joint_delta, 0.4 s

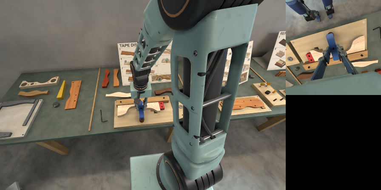R joints -16 17 0 131 1 33 15, 367 96 103, -1 0 -100, 0 100 0, 25. Torso joints 430. Base. Camera -5 126 680, 62 -7 -78, -11 -99 0

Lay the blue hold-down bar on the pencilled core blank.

R501541501507501451499485 B500500500
